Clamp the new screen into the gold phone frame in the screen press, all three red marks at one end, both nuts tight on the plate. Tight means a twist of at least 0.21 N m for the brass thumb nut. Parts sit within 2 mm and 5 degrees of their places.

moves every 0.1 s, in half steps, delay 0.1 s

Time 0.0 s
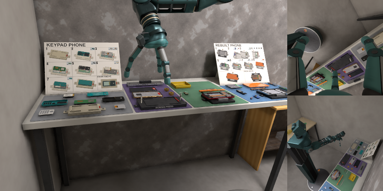C521 R504543410500600500444499583148t500416653i573542653m427542653e560474424

hold
B500500502
B500500508
B499500517
B498500527
B498500535
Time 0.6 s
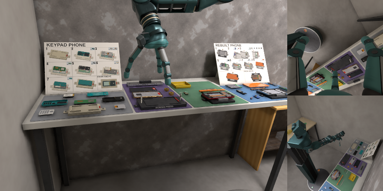C521 R504543406500600500441500581148t500416653i573542653m427542653e559474420

R501500496 B498500542
B497500549
R500500498 B497500556
B497500562
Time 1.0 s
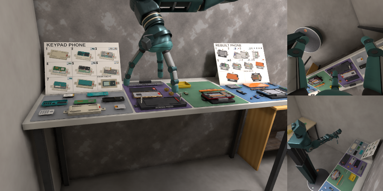C521 R506543388500600500433500574148t500416653i573542653m427542653e559474409

B496500568
B495500573
R502498498e498490498 B495500577
Re498490498 B496500580
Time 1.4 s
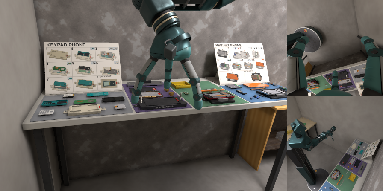C521 R515543353500600500418500557148t500416653i573542653m427542653e562473383

B496500582
B495500583
B495500584
B495500584
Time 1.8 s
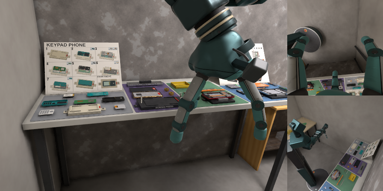C521 R531543324500600500407500538148t500416653i573542653m427542653e569472366

R502500500 B496500583
B495500581
B495500578
B496500574
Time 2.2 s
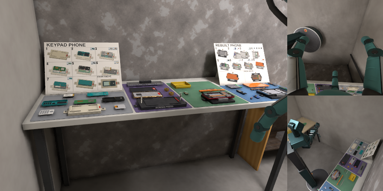C521 R556543294500600500401499514148t500416653i573542653m427542653e583472344

B496500569
B496500564
R498500502 B496500558
B497500551
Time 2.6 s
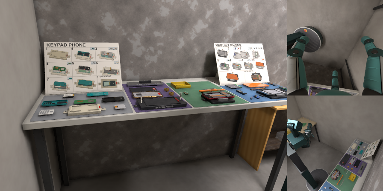C521 R582543275499600500400499493148t500416653i573542653m427542653e598472330

B498500543
B498500535
R496500501 B498500527
B499500519
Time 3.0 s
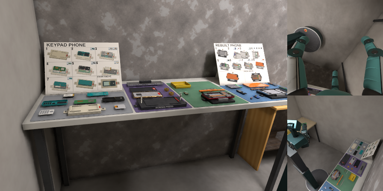C521 R603543265499600500402499479148t500416653i573542653m427542653e611473321

Re500508502 B499500511
R498500502 B501500501
R498500502 B507500490
B516500477
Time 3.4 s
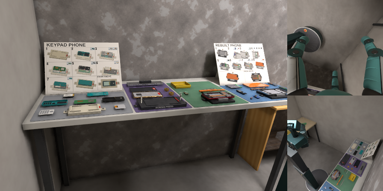C521 R606543264499600500403499477148t500416653i573542653m427542653e611475321

R492500502 B524499463
B532498451
B539498442
R495502503 B545497436
